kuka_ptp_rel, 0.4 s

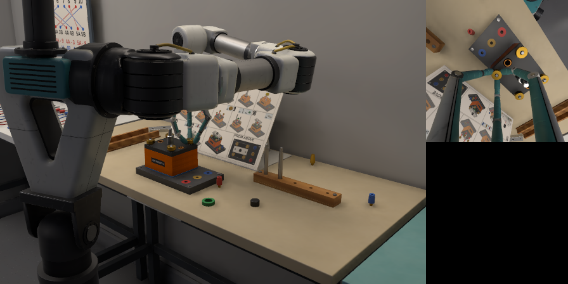R joints 90 29 -81 91 -93 97 156, 534 -38 111, 0 0 -100, 8 100 0, 18, tips 0 -16 199, 13 8 199, -13 8 199. Torso joints 310. Base. Camera -668 -609 532, 88 36 -31, 38 -92 -1

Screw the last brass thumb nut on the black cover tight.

PTP_REL {A1 0.43, A2 -0.05, A3 -0.22, A4 -0.09, A5 0.35, A6 0.20, A7 -27.54}
GRIP(23.5)
SET_thumb({thumb_x 0.0, thumb_y -13.6, thumb_z 3.4})
SET_index({index_x 14.6, index_y 10.1, index_z 5.8})
SET_middle({middle_x -14.3, middle_y 9.8, middle_z 5.4})
